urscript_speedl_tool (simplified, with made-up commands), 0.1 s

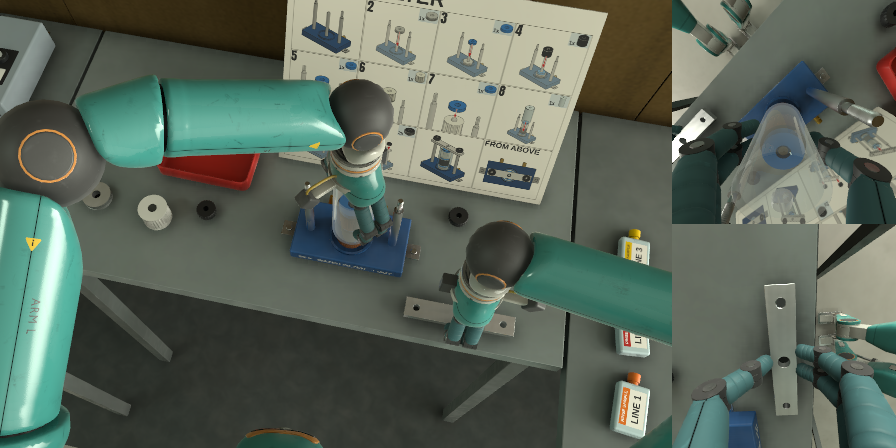R 177 877 252, 0 100 0, -20 0 -98, 23, tips 0 -21 145, 12 20 146, -12 20 146. L 23 794 378, -1 100 1, -54 -1 84, 50, tips 0 34 145, 12 -34 147, -12 -34 147. Base. Camera 905, 0 91 41, 100 0 0

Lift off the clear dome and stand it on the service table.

right: speedl(in_tool([0.001, 0.005, 0.036, 0.00, 0.00, 0.00]), a=5)
right: rq_move(235)
right: set_thumb([0.000, -0.037, 0.010])
right: set_index([0.000, 0.030, 0.009])
right: set_middle([0.000, 0.030, 0.010])
left: speedl(in_tool([-0.001, 0.003, -0.232, 0.00, 0.00, 0.00]), a=5)
left: rq_move(183)
left: set_thumb([0.000, 0.013, 0.001])
left: set_index([0.000, 0.000, 0.000])
left: set_middle([0.000, 0.000, 0.000])
set_base([0.000, 0.000, 0.00])
